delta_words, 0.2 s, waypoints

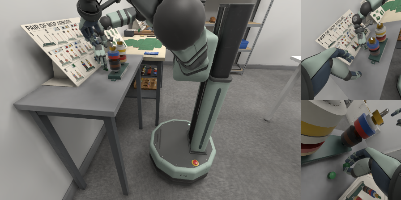R -262 287 745, -1 100 0, 35 0 -94, 11, tips 13 27 104, 21 50 105, 5 51 105, -8 34 50. L -188 119 541, 19 95 26, 81 0 -58, 41, tips 13 -13 104, 20 -67 106, 5 -67 105, -8 -34 55. Base. Camera 1150, 0 57 82, 100 0 0

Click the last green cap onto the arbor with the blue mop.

R right 6 up 29 away 6 cw 7 close 11t501509498i499496499m500496498r500500499 L left 11 down 9 away 35 cw 8 tipleft 2 open 1t500501500i500500500m500500500r500500500 B500500500
